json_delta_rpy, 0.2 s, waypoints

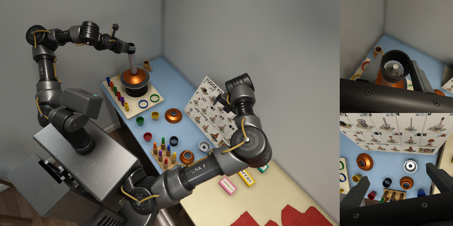R 605 -299 1089, 17 16 -97, -3 -98 -17, 110. L 624 351 1137, 81 0 -59, 0 -100 0, 52. Base. Camera -6 -375 1867, 46 30 -83, 60 -80 4

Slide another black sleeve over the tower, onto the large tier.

{"right": {"position": {"x": 0.1, "y": 0.0, "z": 0.0}}, "left": {"position": {"x": -0.8, "y": 0.0, "z": -18.2}, "grip": 0.40}}
